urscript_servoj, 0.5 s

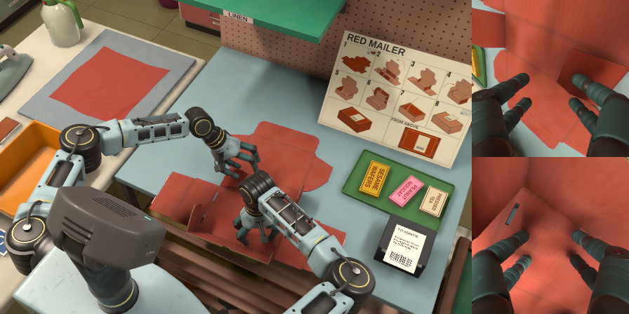R joints 68 25 -83 94 70 -89 -62, 454 -54 837, 0 0 -100, -64 77 0, 52, tips 19 -34 131, 19 34 131, -19 35 131, -19 -34 131. L joints 82 29 -97 68 108 -49 -38, 613 63 874, 21 -52 -83, -31 77 -55, 52, tips 18 35 131, 19 -34 131, -19 -34 131, -19 34 131. Torso joints 678. Base. Camera -118 -341 2011, 52 31 -79, 48 -88 -3
servoj([1.1854, 0.4301, -1.4404, 1.6363, 1.2147, -1.5584, -1.0850]) # right
rq_move(137) # right
set_thumb([0.019, -0.034, 0.131]) # right
set_index([0.019, 0.034, 0.131]) # right
set_middle([-0.019, 0.035, 0.131]) # right
set_ring([-0.019, -0.034, 0.131]) # right
servoj([1.4251, 0.5024, -1.6872, 1.1808, 1.8814, -0.8528, -0.6623]) # left
rq_move(136) # left
set_thumb([0.018, 0.035, 0.131]) # left
set_index([0.019, -0.034, 0.131]) # left
set_middle([-0.019, -0.034, 0.131]) # left
set_ring([-0.019, 0.034, 0.131]) # left
set_torso([0.678])
set_base([0.000, 0.000, 0.0000])

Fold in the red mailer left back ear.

servoj([1.1832, 0.4246, -1.4427, 1.6272, 1.2094, -1.5514, -1.0819]) # right
rq_move(136) # right
set_thumb([0.019, -0.033, 0.132]) # right
set_index([0.019, 0.037, 0.131]) # right
set_middle([-0.019, 0.034, 0.131]) # right
servoj([1.4529, 0.4613, -1.6922, 1.1663, 1.8513, -0.8907, -0.6020]) # left
rq_move(138) # left
set_thumb([0.018, 0.033, 0.132]) # left
set_ring([-0.019, 0.035, 0.131]) # left
set_torso([0.677])
set_base([0.000, 0.000, -0.0002])
